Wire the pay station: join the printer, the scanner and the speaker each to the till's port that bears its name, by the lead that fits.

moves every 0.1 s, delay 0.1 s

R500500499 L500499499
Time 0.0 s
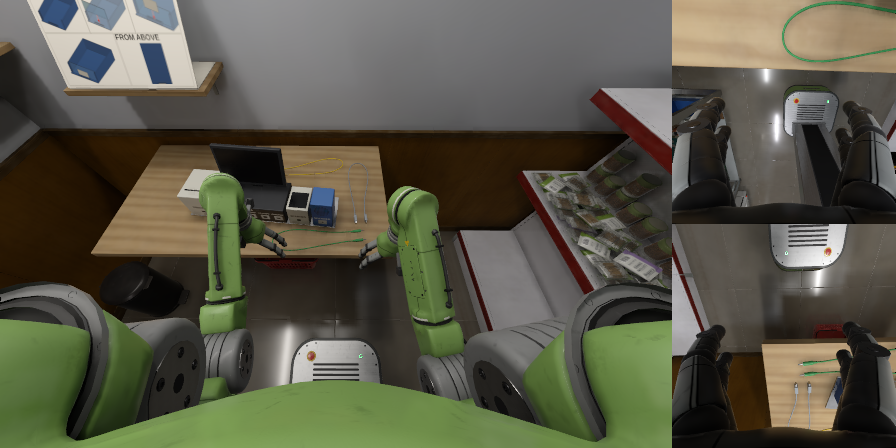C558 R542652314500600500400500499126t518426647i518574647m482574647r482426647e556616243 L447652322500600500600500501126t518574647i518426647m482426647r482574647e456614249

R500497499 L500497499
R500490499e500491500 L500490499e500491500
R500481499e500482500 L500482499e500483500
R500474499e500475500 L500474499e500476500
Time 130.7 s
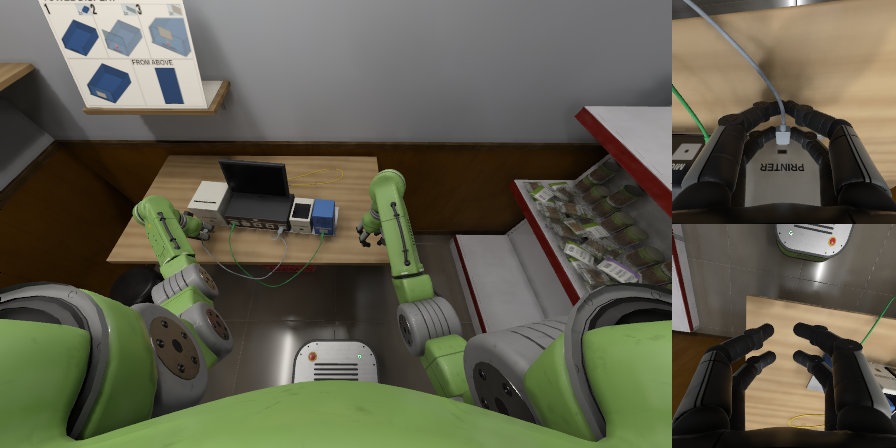C558 R536666339500600499402500481021t518482646i518519647m482518646r482482646e551621265 L376693357502597525401499511000t518508644i518495644m482485647r482513647e424625282

Lt500502500m500506498r500494498
Lt500493497i500509495m500516493r500484493
Lt500482491i500525485m500531484r500469483
Lt500474485i500535475m500542473r500458472
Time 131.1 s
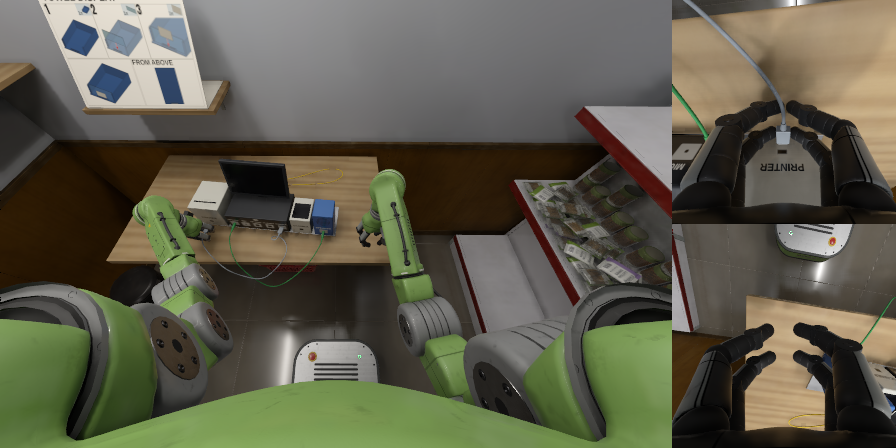C558 R536666339500600499402500481021t518482646i518519647m482518646r482482646e551621265 L376693357502597525401499511000t518507644i518495644m482485646r482513647e424625282

Lt500480488i500528481m500537478r500463477
Lt500487493i500519489m500528486r500472485
Lt500495497i500510495m500519492r500481492
Lt500502500i500500501m500509497r500490497
Lt500505501i500496502m500505498r500495498
Li500496502r500494498
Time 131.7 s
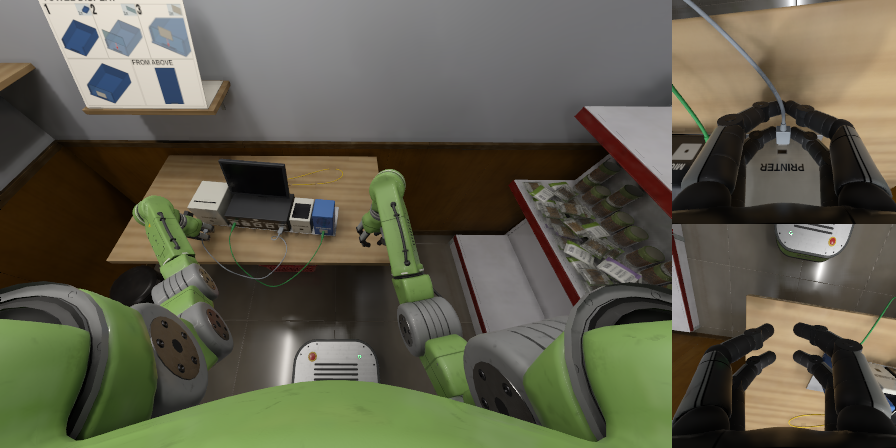C558 R536666339500600499402500481021t518482646i518519647m482518646r482482646e551621265 L376693357502597525401499511000t518509644i518495644m482485647r482514647e424625282

Lt500500499i500500499m500510497r500490497
Lt500487494i500518490m500526488r500474488
Lt500476487i500532478m500539477r500461476
Lt500476486i500531477m500541473r500459472
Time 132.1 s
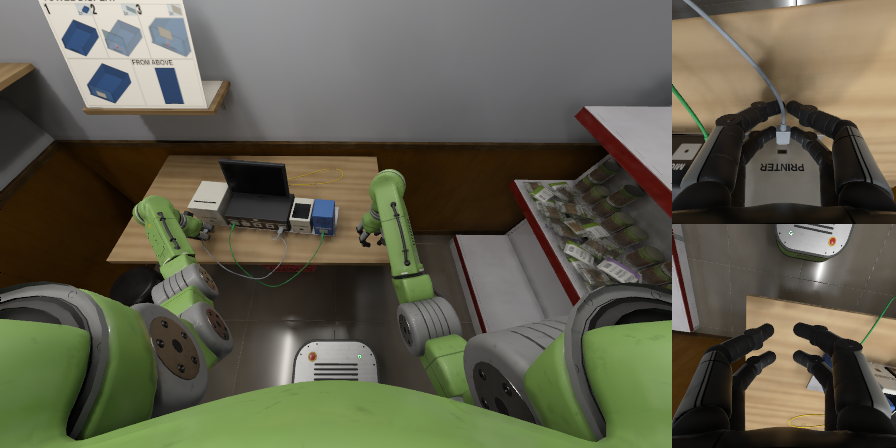C558 R536666339500600499402500481021t518482646i518519647m482518646r482482646e551621265 L376693357502597525401499511000t518507643i518496643m482486647r482513647e424625282

Lt500484491i500523485m500533481r500467480
Lt500491495i500514492m500525488r500475487
Lt500498499i500505498m500515494r500485494
Lt500505501i500495502m500505498r500495498
Lt500505501i500495502
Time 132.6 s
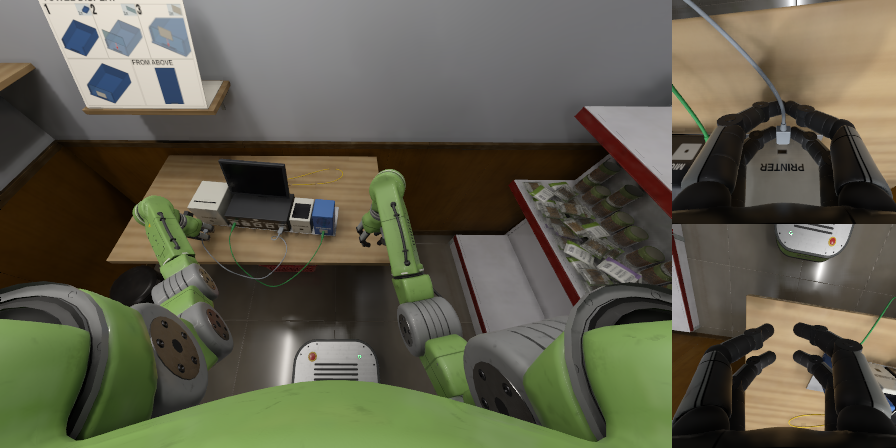C558 R536666339500600499402500481021t518482646i518519647m482518646r482482646e551621265 L376693357502597525401499511000t518509644i518494644m482485647r482514647e424625282

Lt500504501i500495502m500506498
Lt500495498i500506497m500515494r500485494
Lt500483492i500523487m500530485r500470484
Lt500473485i500536475m500542473r500458472
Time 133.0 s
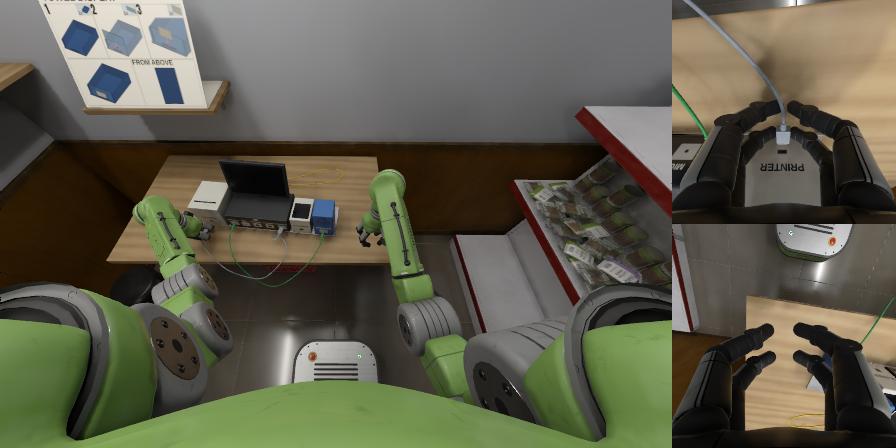C558 R536666339500600499402500481021t518482646i518519647m482518646r482482646e551621265 L376693357502597525401499511000t518507643i518495643m482486646r482513647e424625282

Lt500480489i500528481m500537477r500462476
Lt500487493i500519489m500529485r500471484
Lt500495497i500510495m500520491r500480490
Lt500502500i500500501m500510496r500489496
Lt500505501i500495502m500505498r500494498
Lt500504501i500495502r500494498
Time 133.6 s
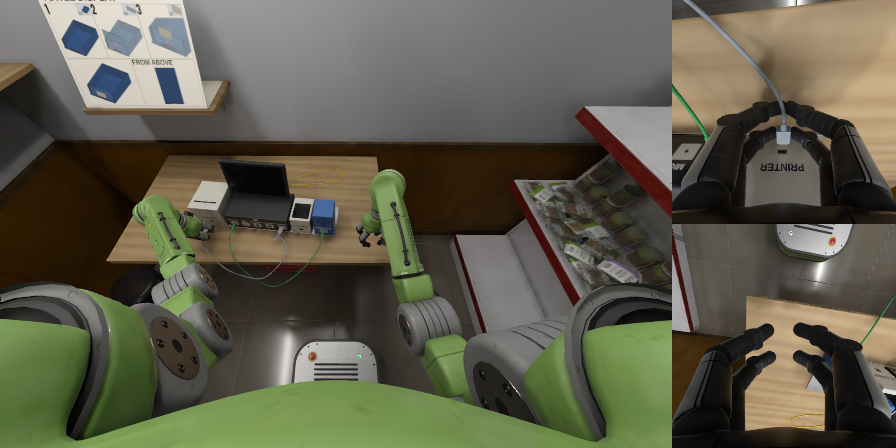C558 R536666339500600499402500481021t518482646i518519647m482518646r482482646e551621265 L376693357502597525401499511000t518508643i518495644m482486647r482513647e424625282

Lm500506498
Lt500489495i500515492m500523490r500478489
Lt500478488i500530480m500537479r500464478
Lt500475485i500534475m500542473r500459472
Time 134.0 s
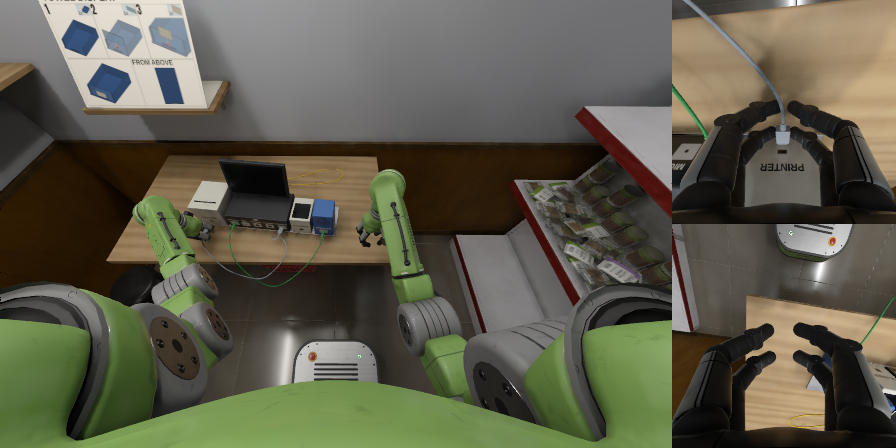C558 R536666339500600499402500481021t518482646i518519647m482518646r482482646e551621265 L376693357502597525401499511000t518507642i518496643m482486646r482513646e424625282

Lt500481489i500527482m500537477r500463477
L501499501501500500500t500488494i500519489m500529485r500471484
L502500505505500500500t500495497i500510495m500520491r500480491
L503501509507500500500t500502500i500500501m500510496r500489496
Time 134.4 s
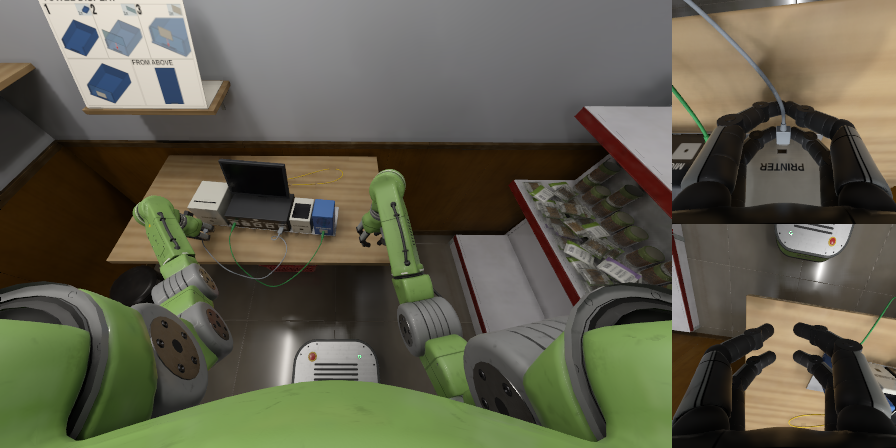C558 R536666339500600499402500481021t518482646i518519647m482518646r482482646e551622265 L376693358502596528401499511000t518506643i518496643m482486646r482513646e424626281

L503501508505500500500t500505502i500495503m500505498r500494498
L502499507r500494498
L502499505t500502501i500498501m500508497r500492497
L502499505t500488495i500516491m500524489r500476489
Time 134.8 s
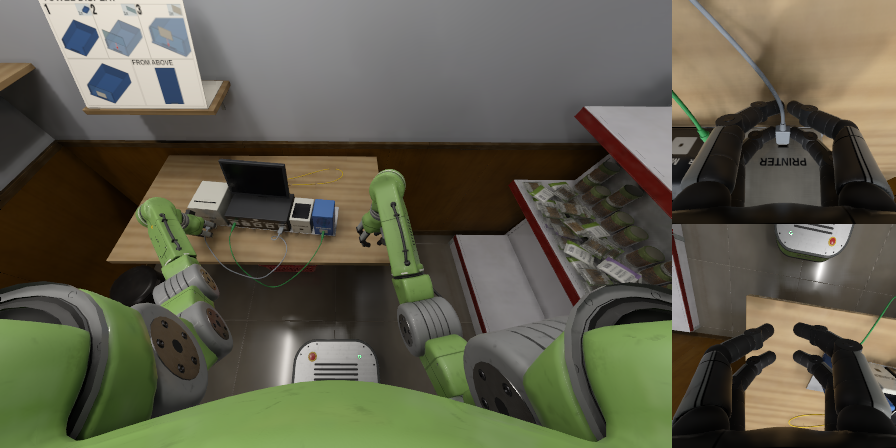C558 R536666339500600499402500481021t518482646i518519647m482518646r482482646e551622265 L377694362502595532401499511003t518511644i518492645m482485647r482513647e424626282

L502499506t500477487i500531478m500538477r500463477
L502498507t500476485i500532475m500542473r500459472
Lt501479488i500529480m500538476r500462476
Lt501477487i500531478m500540474r500460473
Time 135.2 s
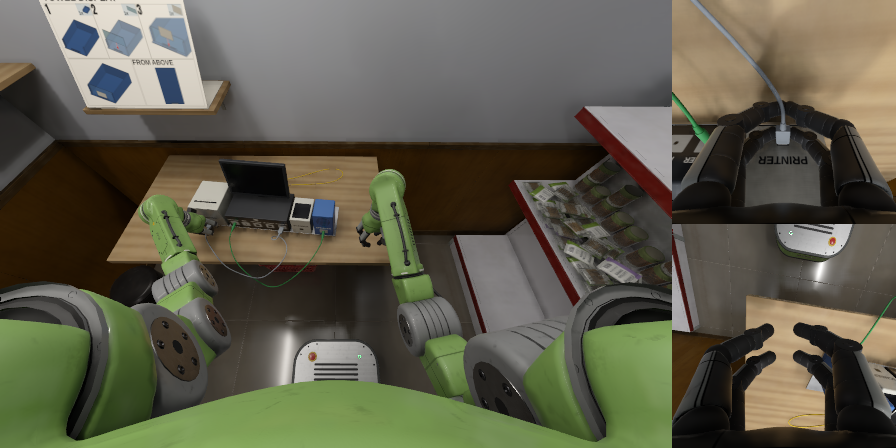C558 R536666339500600500402500481021t518482646i518519647m482518646r482482646e551622266 L377694364502595531401499511000t518506642i518496642m482486646r482512646e424625284

hold
Li500532478
Lt500477486i500533477
Lt500479487i500531479m500539475r500461475
L501497503t500485492i500523486m500531483r500469483
L502497505t500492495i500514492m500523489r500477489
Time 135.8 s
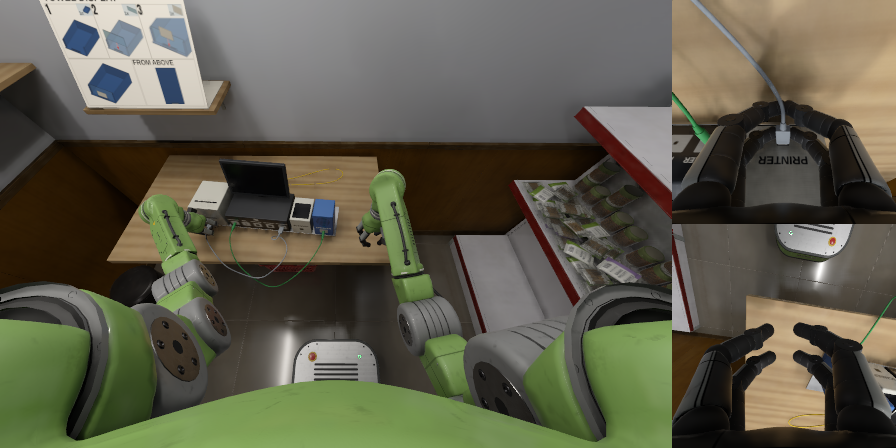C558 R536666339500600500402500481021t518482646i518519647m482518646r482482646e551622266 L377694364502595531401499511000t519505643i518495643m482486646r482512646e424625284

L502497507t500499499i500505498m500513495r500487495
L502497510t500504502i500496502m500505499r500495499
L502496511t500497499i500505498m500514495r500486495
L502497507t500485492i500521487m500529485r500471484
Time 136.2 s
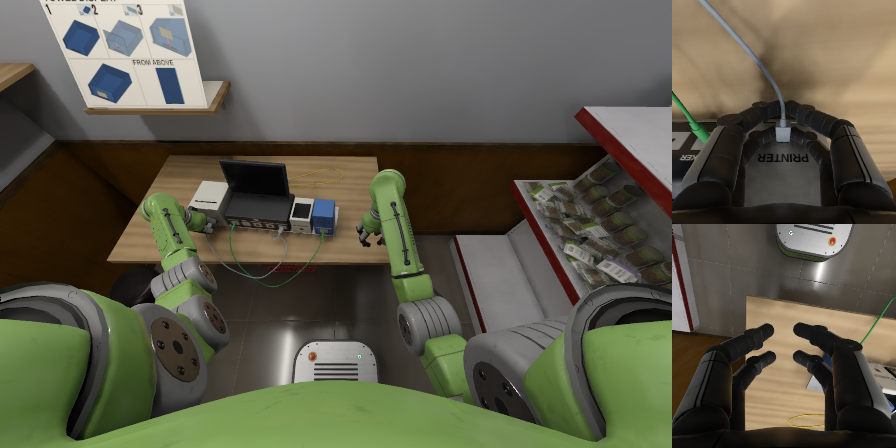C558 R536666339500600499402500481021t518482646i518519647m482518646r482482646e551622266 L377694366502595531401499511000t519507644i518494644m482485647r482513647e423623286

Lt500475484i500534475m500542473r500458472
L502497502t500476485i500533476m500541473r500459472
L501497502501500500500
Li500532478m500539475r500460474
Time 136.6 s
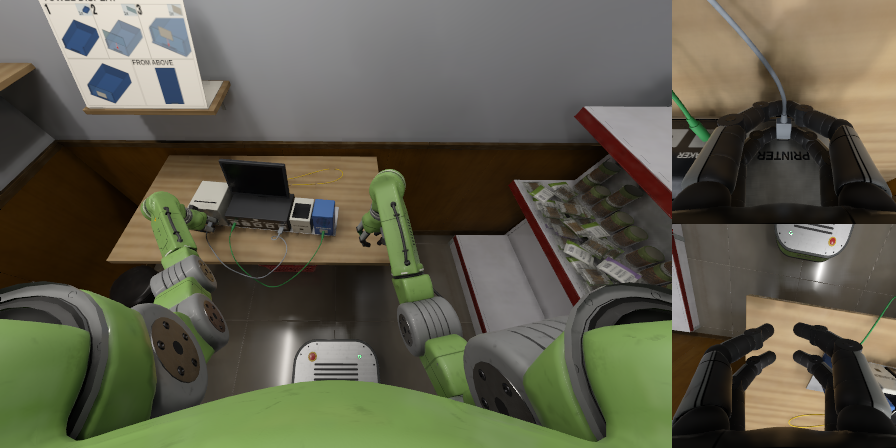C558 R536666339500600500402500481021t518482646i518519647m482518646r482482646e551622266 L377694366502595532401499511000t519505643i518496643m482487646r482513646e423623286

Lt500486492i500522487m500529483r500470483
Lt500502500i500501499m500510495r500490495
Lt500512503i500487503m500497500r500503500
Lm500496500r500505500
Lm500496501r500505501
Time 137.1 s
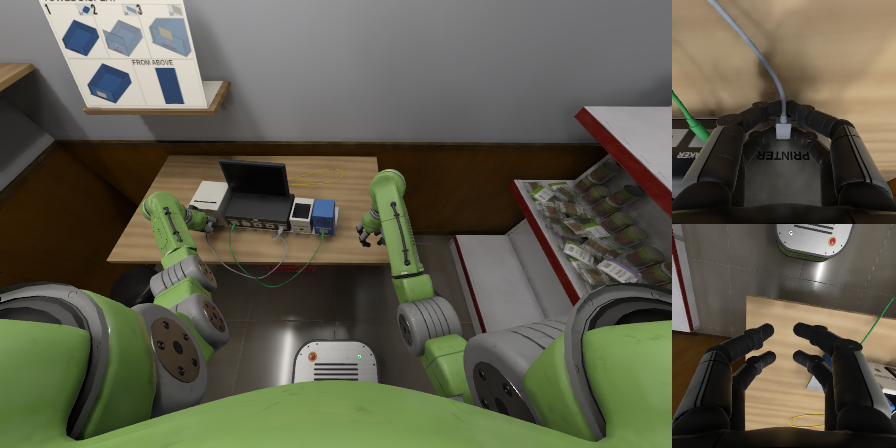C558 R536666339500600499402500481021t518482646i518519647m482518646r482482646e551622266 L377694366502595532401499511004t519511645i518491644m482484646r482514646e423623286

Lr500505501
Lr500505501
L501497501r500505501
L501497498499500500500r500505501
L500497494498500500500r500505501
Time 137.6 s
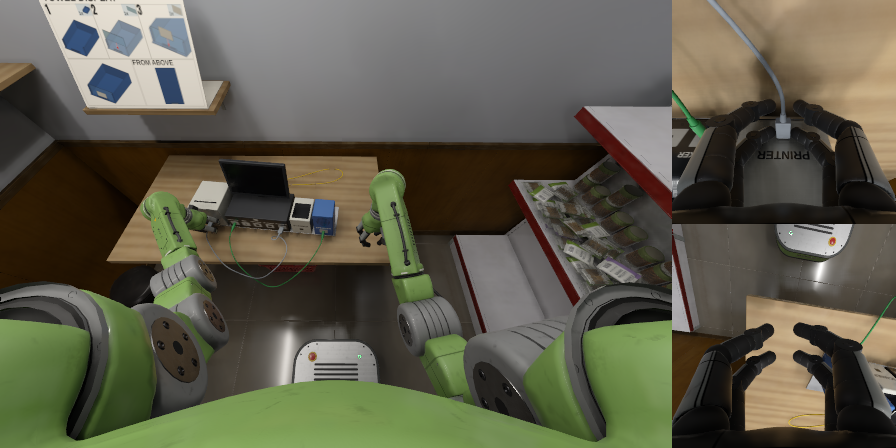C558 R536666339500600499402500481021t518482646i518519647m482518646r482482646e551622266 L377694366502595531401499510018t519517646i518483646m482482647r482518646e423623286

L500498491498500501500
L500499490498500501500m500501500r500499500
Lr500497500
L500498497
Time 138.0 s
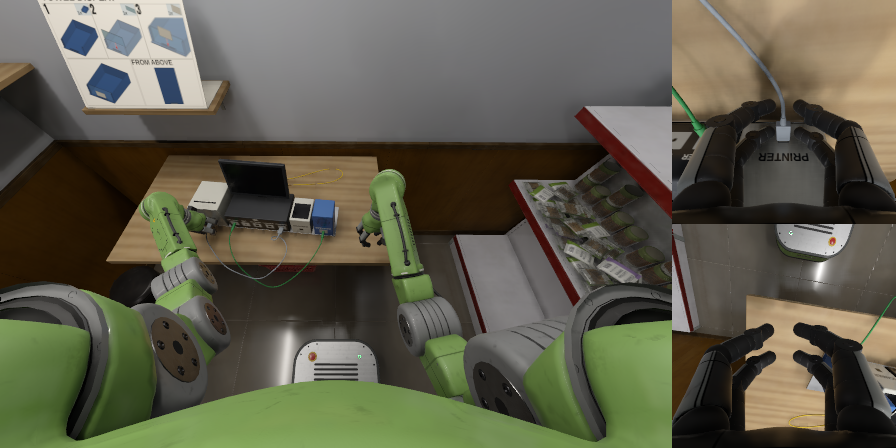C558 R536666339500600499402500481021t518482646i518519647m482518646r482482646e551622265 L377694363502596529401499511018t519517646i518483646m482482647r482519647e424624285

hold
L501499499
Lt500497501i500502501m500504500r500497500
L501499497t500496501i500504501m500506500r500495500
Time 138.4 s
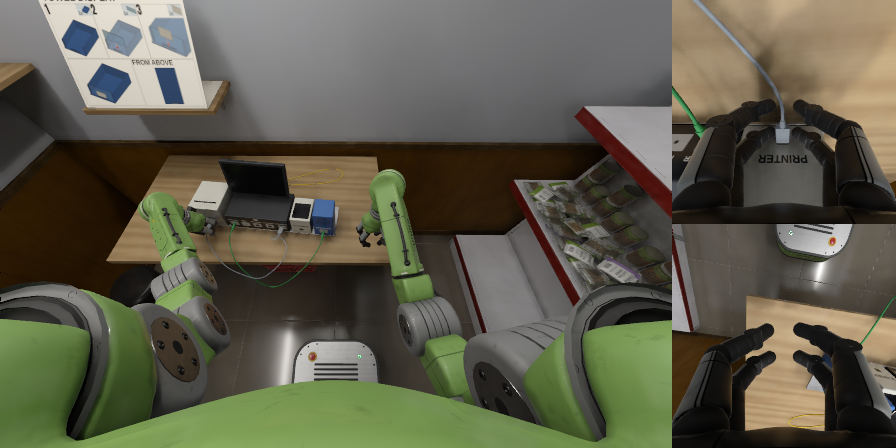C558 R536666339500600499402500481021t518482646i518519647m482518646r482482646e551622265 L377694363502596529401499511018t519517646i518483646m482483647r482518647e424624285

L501498496t500495500i500504500r500495500
Lt500494500i500506500m500501500r500498500
Lt500494499i500506499r500500499
Lt500494500i500505500
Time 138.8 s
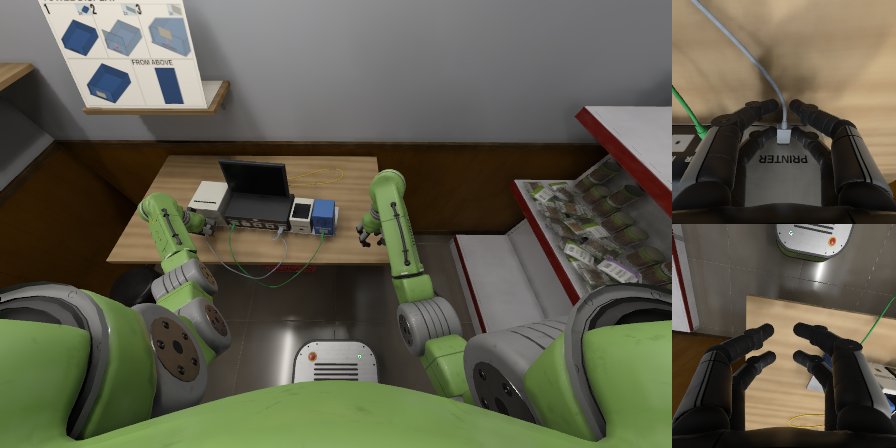C558 R536666339500600499402500481021t518482646i518519647m482518646r482482646e551621265 L377693362502596529401499511005t519510647i518489647m482484648r482516647e424624284

Lt500494500i500505500m500501499
Li500505500r500499500
Lt500499499i500501499m500504498r500498499
Lt500491495i500513493m500517494r500486495
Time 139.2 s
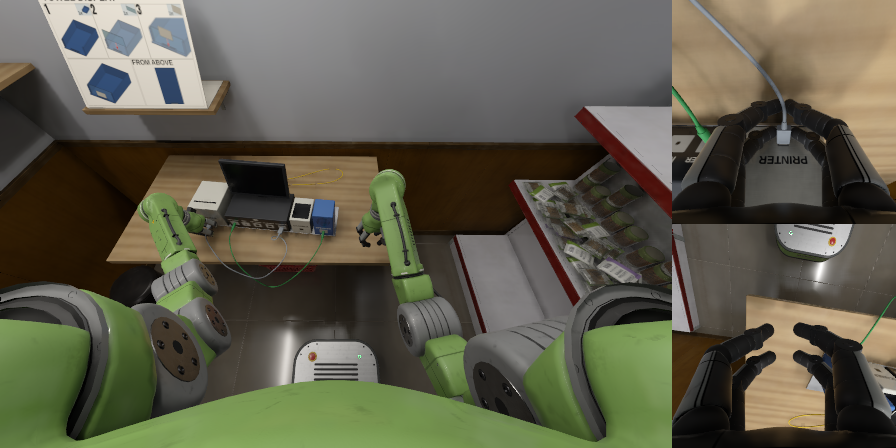C558 R536666339500600499402500481021t518482646i518519647m482518646r482482646e551621265 L377693362502596529401499511000t519506647i518492647m482485647r482516647e424624284

Lt500481489i500527484m500530485r500471486
Lt500472482i500538473m500541474r500460475
Lt500472482i500538472m500542472r500459474
Lt500473482r500460474
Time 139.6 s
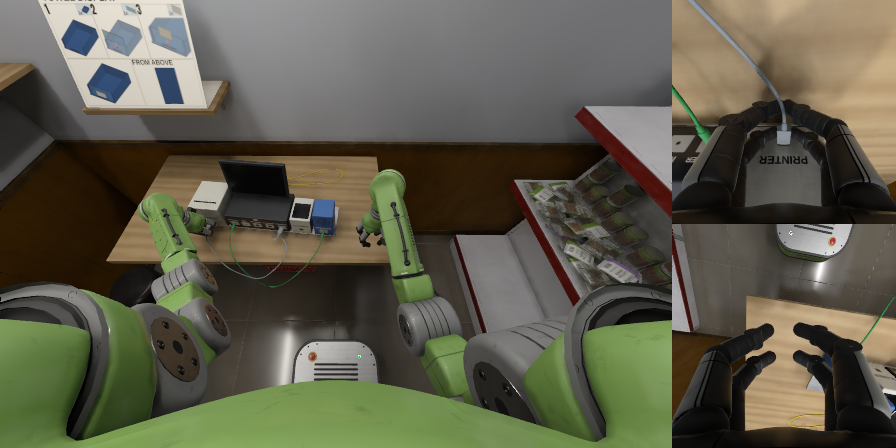C558 R536666339500600499402500481021t518482646i518519647m482518646r482482646e551621265 L377693362502596529401499511000t519504646i518494645m482487646r482513646e424624284

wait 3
L501499498
L501498498
hold
hold
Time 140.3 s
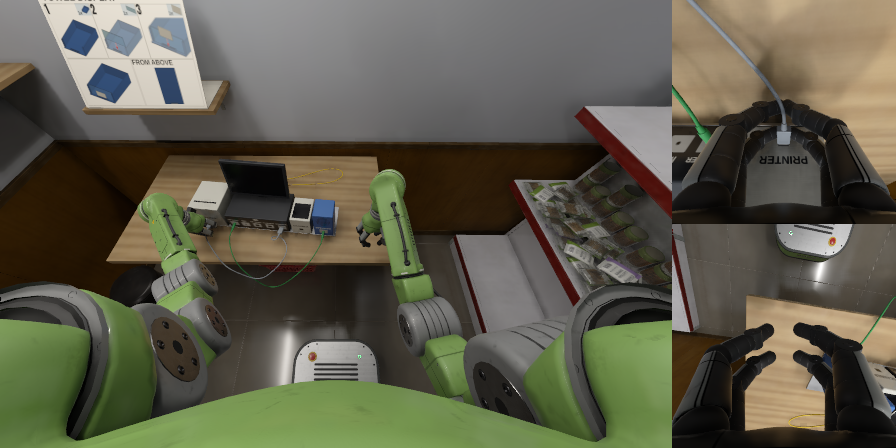C558 R536666339500600499402500481021t518482646i518519647m482518646r482482646e551621265 L377693362502596528401499511000t519503646i518494645m482487646r482513646e424624284

hold
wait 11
L501499501
L502498503
L502497505500500500500
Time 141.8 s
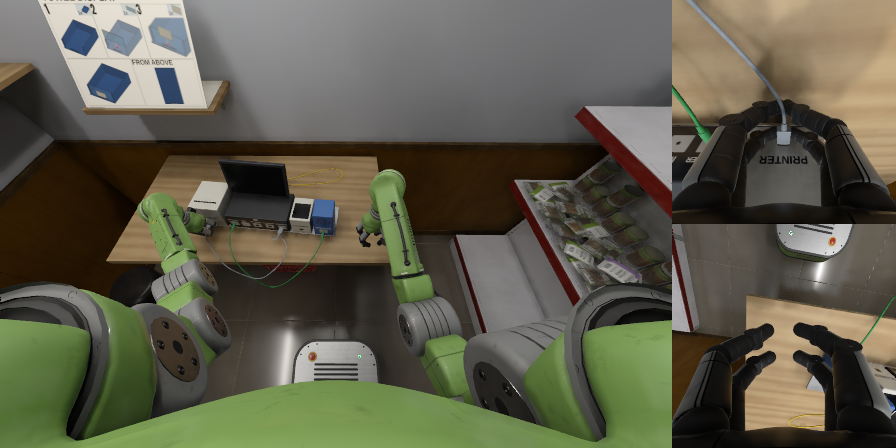C558 R536666339500600500402500481021t518482646i518519647m482518646r482482646e551622265 L377694362502596528401499511000t519503646i518494645m482487646r482513646e424624285

L502497507
L502497509
L502497510
hold
